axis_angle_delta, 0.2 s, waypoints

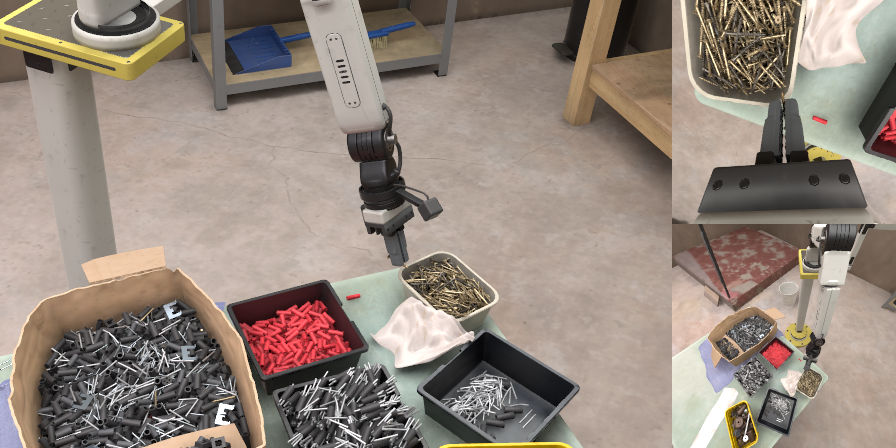R 627 -43 88, 37 -12 -92, -28 -96 1, 3. Camera 930 -1051 986, -29 72 -63, 91 41 5

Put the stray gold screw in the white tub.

position: 1.4 0.5 -0.1; rotation: -0.37 -0.74 -0.57 3.6; gripper: 0.0
